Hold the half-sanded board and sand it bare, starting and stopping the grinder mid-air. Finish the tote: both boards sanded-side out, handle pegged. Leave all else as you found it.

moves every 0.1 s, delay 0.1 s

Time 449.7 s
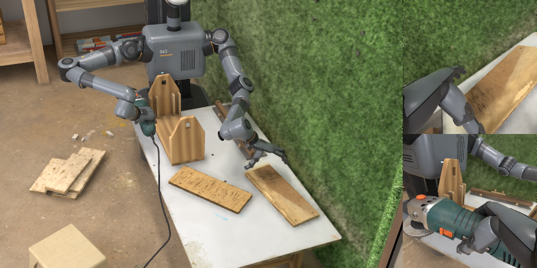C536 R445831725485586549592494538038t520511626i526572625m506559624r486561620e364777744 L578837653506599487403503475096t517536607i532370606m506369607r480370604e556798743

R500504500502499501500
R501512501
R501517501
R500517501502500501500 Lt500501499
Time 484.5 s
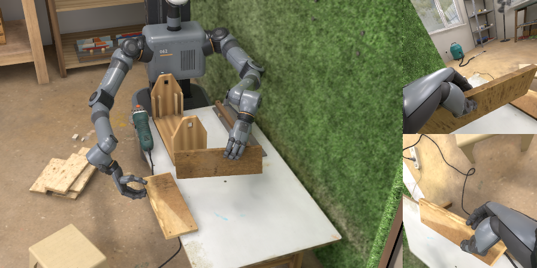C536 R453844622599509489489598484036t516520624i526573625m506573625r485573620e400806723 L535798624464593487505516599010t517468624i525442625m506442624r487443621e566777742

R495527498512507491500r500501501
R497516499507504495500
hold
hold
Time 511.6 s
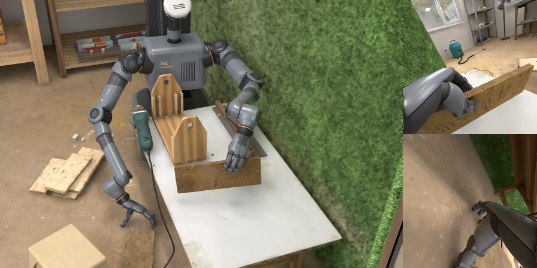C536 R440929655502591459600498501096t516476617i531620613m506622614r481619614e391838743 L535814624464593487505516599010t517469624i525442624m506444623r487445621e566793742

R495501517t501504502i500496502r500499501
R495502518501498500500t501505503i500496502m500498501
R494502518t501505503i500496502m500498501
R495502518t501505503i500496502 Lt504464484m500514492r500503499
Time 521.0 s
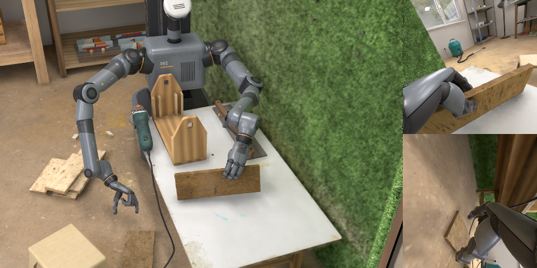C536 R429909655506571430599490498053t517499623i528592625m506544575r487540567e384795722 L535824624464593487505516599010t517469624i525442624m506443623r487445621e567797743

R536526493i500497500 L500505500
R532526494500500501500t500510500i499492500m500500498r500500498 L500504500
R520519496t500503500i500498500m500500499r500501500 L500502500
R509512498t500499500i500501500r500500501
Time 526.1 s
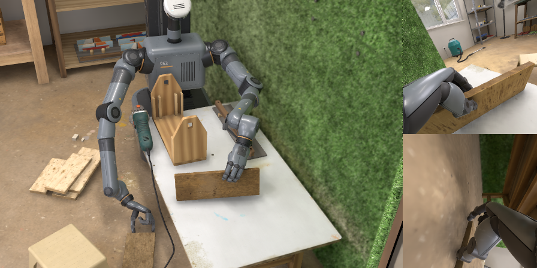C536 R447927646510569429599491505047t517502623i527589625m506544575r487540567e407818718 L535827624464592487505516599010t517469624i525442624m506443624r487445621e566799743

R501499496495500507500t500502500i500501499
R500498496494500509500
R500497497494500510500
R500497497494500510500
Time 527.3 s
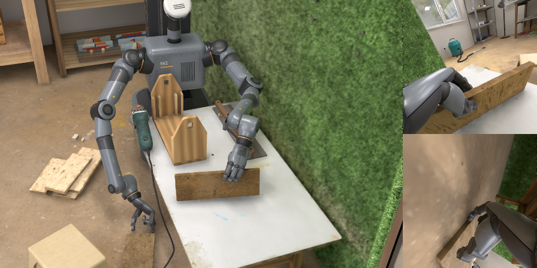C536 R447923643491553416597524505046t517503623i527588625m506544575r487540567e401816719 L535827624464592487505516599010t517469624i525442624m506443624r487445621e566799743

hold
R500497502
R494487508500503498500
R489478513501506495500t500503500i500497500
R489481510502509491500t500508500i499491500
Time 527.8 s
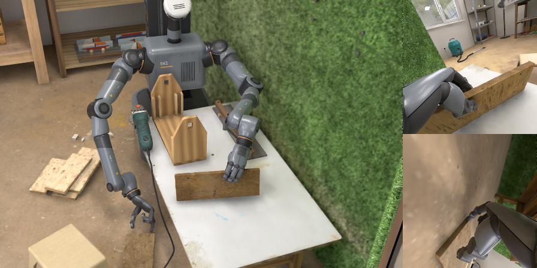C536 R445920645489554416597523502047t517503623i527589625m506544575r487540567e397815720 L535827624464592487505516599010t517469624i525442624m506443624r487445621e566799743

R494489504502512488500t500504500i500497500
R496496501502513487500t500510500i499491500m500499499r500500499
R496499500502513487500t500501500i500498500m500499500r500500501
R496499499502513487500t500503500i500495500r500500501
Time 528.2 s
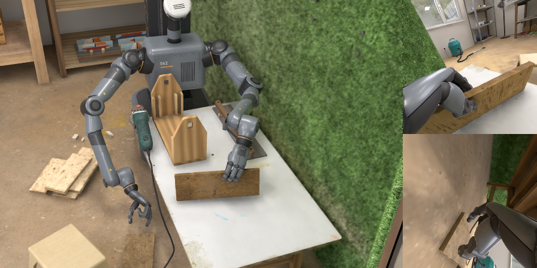C536 R442916647485559421599506485035t517511623i527581625m506544574r487540566e388814725 L535827624464592487505516599010t517469624i525442624m506443624r487445621e566799743

R496500498502513487500t500502500i500497500m500500501r500500501
R497500498502513487500
R498500498503513488500t500503500
R498500498503514488500t500510499i499489498m500500499r500500498e500507504
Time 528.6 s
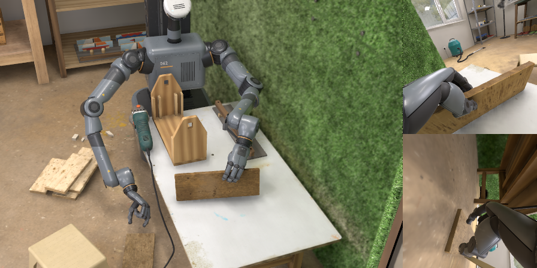C536 R440916647481565427593488466031t517513623i526577625m506544575r487540567e387818728 L535827624464592487505516599010t517469624i525442624m506443624r487445621e566799743

R497500498502513487500t501521497i498479495m500500497r500500497
R497502499502513487500t500502500i500499500m500501500r500500499
R497501497502513488500t500494501i501510502m500500501r500500501
R497500497502513488500
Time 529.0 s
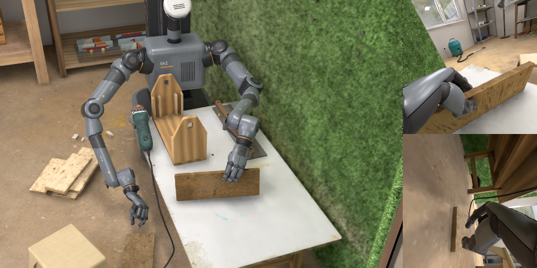C536 R439917646480572434581474447014t517525623i525567623m506544574r487540565e386821730 L535827624464592487505516599010t517469624i525442624m506443624r487445621e566799743

R496500498502513488500
R497501498503513487500
R498501498503513487500t500499500
R497500498502513488500
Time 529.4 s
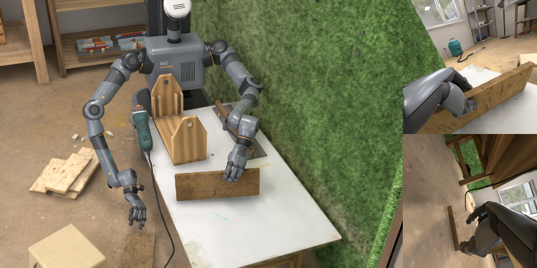C536 R438918645482579441563463432028t517516624i526577625m506544575r487540567e386825733 L535827624464592487505516599010t517469624i525442624m506443624r487445621e566799743

R496500498502513488500
R496501498503513487500
R497500498503513487500
R497500498503514487500e502504502
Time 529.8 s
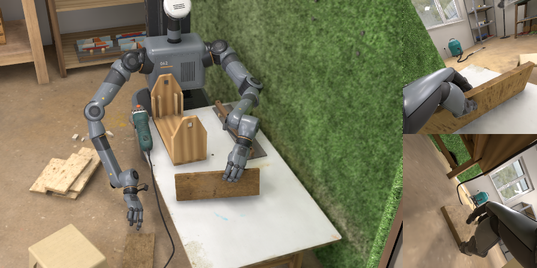C536 R437918645486584448541457420028t517516624i526577625m506544575r487540567e387828735 L535827624464592487505516599010t517469624i525442624m506443624r487445621e566799743

R496500498503513488500
R496500497502513488500
R496500498502513488500
R496500499503513487500
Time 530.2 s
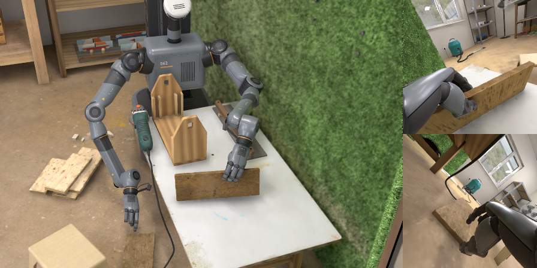C536 R435919644492588454515455412028t517516624i526577625m506544575r487540567e387830737 L535827624464592487505516599010t517469624i525442624m506443624r487445621e566799743

R496500499503513487500
R496500498503513488500
R495500499503513488500
R495500499502513487500
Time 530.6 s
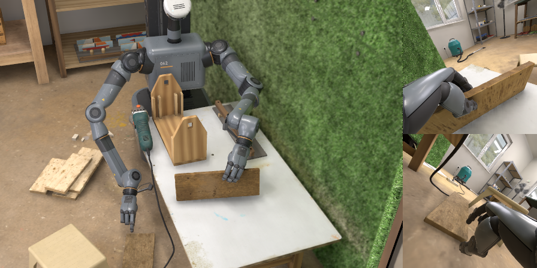C536 R434919643500591459490459409028t517516624i526577625m506544575r487540567e388832739 L535827624464592487505516599010t517469624i525442624m506443624r487445621e566799743

R496500499502513487500
R496500499503513487500e501502501
R496499499503513487500
R495499498503513488500
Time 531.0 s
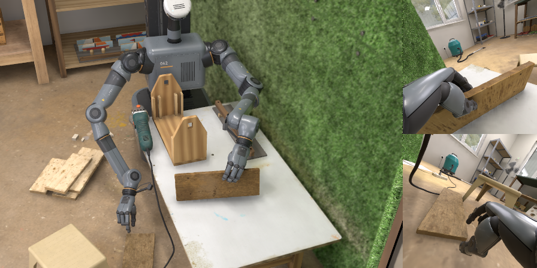C536 R432919643511592462465468412028t517516624i526577625m506544575r487540567e388834740 L535827624464592487505516599010t517469624i525442624m506443624r487445621e566799743

R496500499503512488500
R496500499503512487500
R495501500503513487500
R495501499503513488500
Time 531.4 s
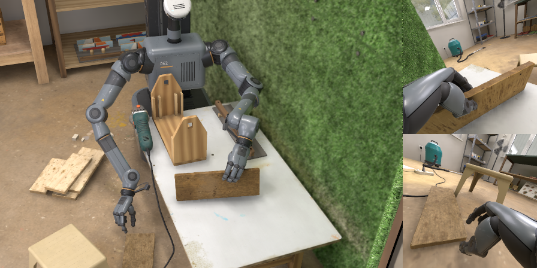C536 R430919643521591463444481420028t517516624i526577625m506544575r487540567e388835742 L535827624464592487505516599010t517469624i525442624m506443624r487445621e566799743

R496501499503513488500
R496502499503513487500e501501501
R496503500503512488500
R496506499502510490500
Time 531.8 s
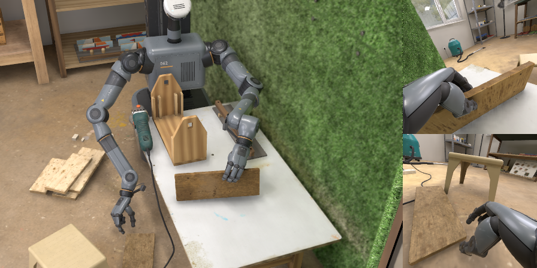C536 R429920642531587462427497432028t517516624i526577625m506544575r487540567e389837743 L535827624464592487505516599010t517469624i525442624m506443624r487445621e566799743

R497511500501507493500
R499508500501504497500
hold
hold
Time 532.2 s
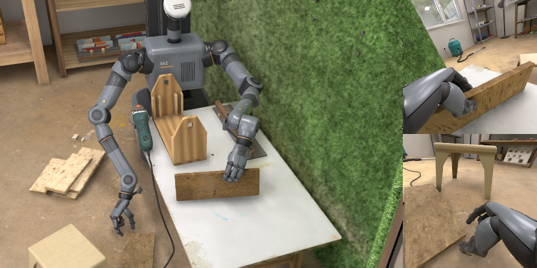C536 R428923642535585461421504439028t517516624i526577625m506544575r487540567e391838743 L535827624464592487505516599010t517469624i525442624m506443624r487445621e566799743

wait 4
R500499499
hold
hold
hold
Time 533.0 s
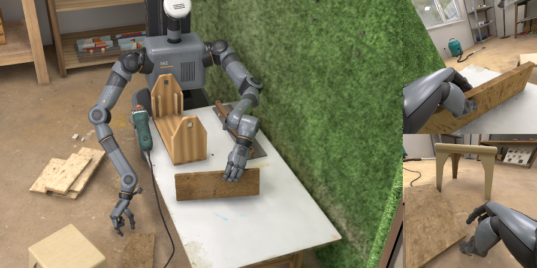C536 R428923642534586461421504439028t517516624i526577625m506544575r487540567e391838743 L535827624464592487505516599010t517469624i525442624m506443624r487445621e566799743

R502504497500500499500
R503508494
R503510494499501499500
R502509496
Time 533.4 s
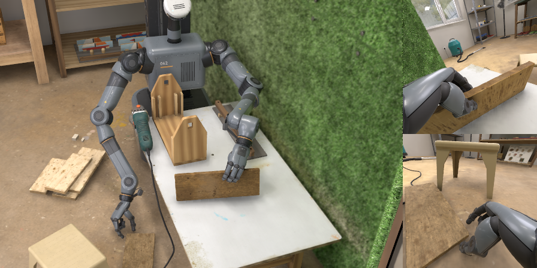C536 R429925640535585461421505439028t517516624i526577625m506544575r487540567e393839742 L535827624464592487505516599010t517469624i525442624m506443624r487445621e566799743

R502507497
R502505498
R501503499
hold
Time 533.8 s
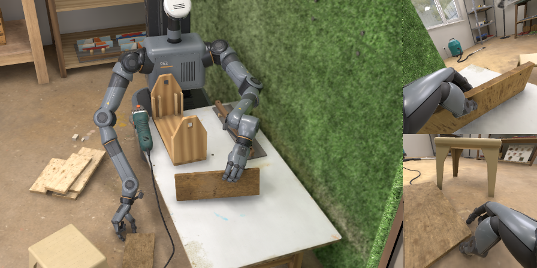C536 R430928639535585460420505440029t517515624i526577625m506544575r487540567e397841741 L535827624464592487505516599010t517469624i525442624m506443624r487445621e566799743

hold
R501502500500500500500t500506500i499494500
Rt500511500i499489500
Rt500510499i499491498m500500499r500500499
Rt502524495i499480494m500500497r500500497
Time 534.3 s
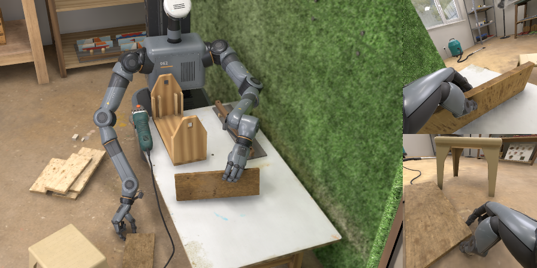C536 R430928639536585461421506439024t517517624i526571626m506544575r487540567e397841741 L535827624464592487505516599010t517469624i525442624m506443624r487445621e566799743

Rt503535489i498471488
Rt504537487i498472488m500500497r500500497
Rt503528489i499481491m500500497r500500497
Rt502513496i499491497m500500497
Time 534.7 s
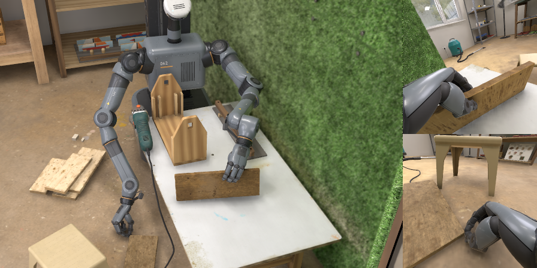C536 R430928639536585461421505440000t517541618i524550618m506544572r487541563e398841741 L535827624464592487505516599010t517469624i525442624m506443624r487445621e566799743

Rt502506499i500496500m500500497r500500497
Rt502499501i500502502m500500497r500500497
R500501500t500485504i501515505m500500506r500500506
Rt500485504m500500506r500500506
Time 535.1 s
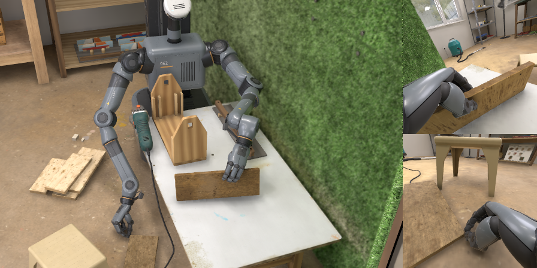C536 R430928639535585460420505440000t517541620i524552621m506544568r487541560e398841741 L535827624464592487505516599010t517469624i525442624m506443624r487445621e566799743

Rt500484504m500500506r500500506
Rt500485503
Rt499486503
R500500500t499488502
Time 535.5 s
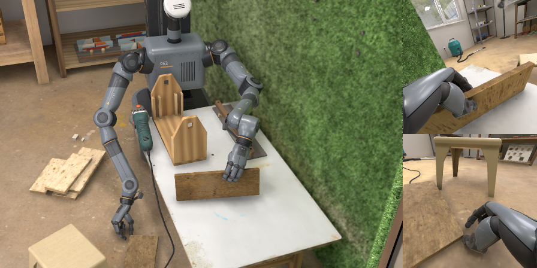C536 R429928639535585460420505440008t518530623i525566625m506544575r487540566e397841741 L535827624464592487505516599010t517469624i525442624m506443624r487445621e566799743

Rt498489502
Li499517493r500507496
Rt498495500
Rt498497500
Rt498494499i501505500
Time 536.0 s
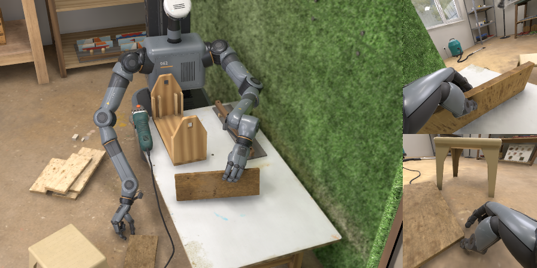C536 R429928639535585460420505440016t518522624i525566625m506544575r487540566e397841741 L535827624464592487505516599010t517469624i525442624m506443624r487445621e566799743

Rt498488499i501510500 Lr500506497
Rt498485499i501512500
Rt498486499
hold
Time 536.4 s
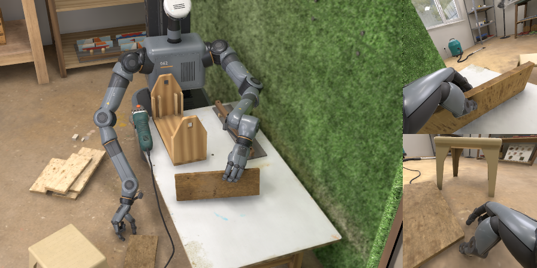C536 R430928639536585460420505440031t516512623i526576625m506544575r487540566e397841741 L535827624464592487505516599010t517469624i525442624m506443624r487445621e566799743

Ri500501500
R501500500500499501500t499499500
R503500498501497502500t500501500
R505501496502496504500t500502500
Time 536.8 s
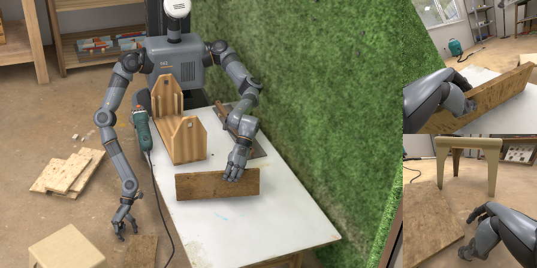C536 R430928639535585461421505439037t516507623i526578625m506544575r487540566e397841741 L535827624464592487505516599010t517469624i525442624m506443624r487445621e566799743

R506502495503495504500t500503501
R507502496503494504500t501505501
R508503496502495505500t502506501
R508504496502496504500t503502501i500499500
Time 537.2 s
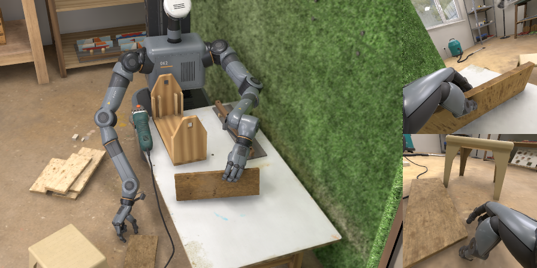C536 R431927637533589468426503433036t514508623i526578625m506544575r487540566e399839739 L535826624464592487505516599010t517469624i525442624m506443624r487445621e566799743

R506505498501498503500t503507500i500495500
R503505499t503512500
Ri500496500
Rt502512500i500496500
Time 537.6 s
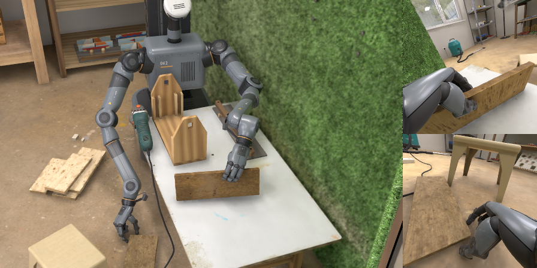C536 R433927637532590471429503430032t515511623i526574625m506544575r487540566e400839737 L535826624464592487505516599010t517469624i525442624m506443624r487445621e566799743

Rt502512500i500501500
Rt502509500i500499500
Rt503505500i500496500m500500499r500500499
Rt503506499i500495499m500500497r500500497
Rt503507500i500494499
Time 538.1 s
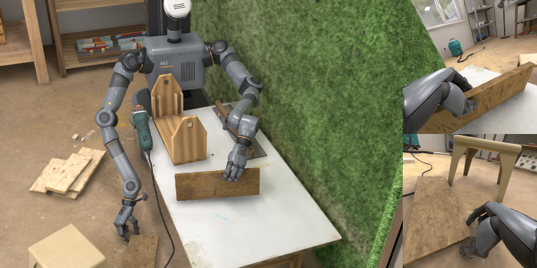C536 R433927637532590471429503430030t514511624i526572625m506544574r487540566e400839737 L535826624464592487505516599010t517469624i525442624m506443624r487445621e566799743

Rm500500497r500500497
Rm500500497r500500497 Lr500505497
Rt503509500i500498500m500500497r500500497
Rm500500497r500501498
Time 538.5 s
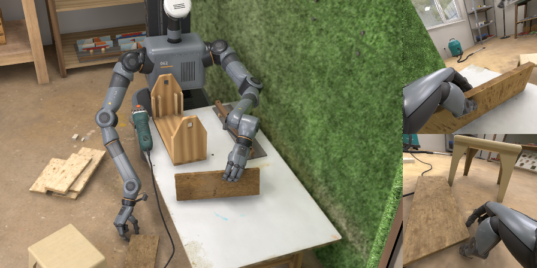C536 R433927637532590471429503430028t515511623i525568624m506544570r487540562e400839737 L535826624464592487505516599010t517469624i525442624m506443624r487445620e566799743

Rm500500497r500501498 Lr500504498
Ri500498500
Rt502509500
hold
Rt502510500
Ri500498500
hold
Rt503511499
Ri500498499
Ri500498499
